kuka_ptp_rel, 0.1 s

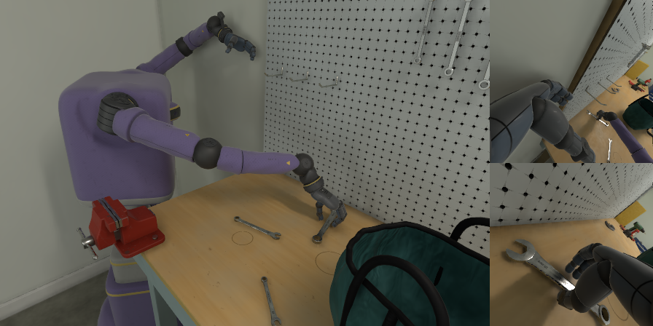R joints 73 32 -67 34 41 -57 54, 674 -486 21, 0 -1 -100, 72 -69 0, 32, tips 17 16 105, 26 64 106, 7 64 106. L joints 123 38 -85 98 -74 53 -86, 483 28 475, -12 -85 -51, -98 1 21, 83, tips 17 11 104, 26 -92 107, 7 -92 107. Torso joints 430. Camera 255 -1246 620, 17 88 -43, 98 -19 0

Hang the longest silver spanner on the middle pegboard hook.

R: PTP_REL {A1 -0.09, A2 -0.37, A3 0.06, A4 -0.82, A5 0.01, A6 0.50, A7 -0.25}
R: GRIP(32.4)
